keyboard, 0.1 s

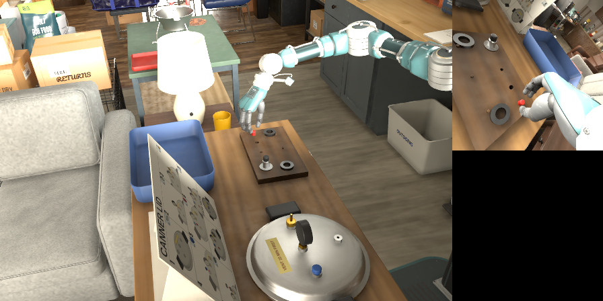R 50 774 1262, 0 100 0, -74 0 -67, 27, tips 15 26 125, 23 69 125, 6 69 125, -10 40 66, -21 40 59. Base. Camera 829, -3 57 82, 100 6 0

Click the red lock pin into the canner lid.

> a1 f4 x10 thumb 0 2 0 middle 0 -1 0
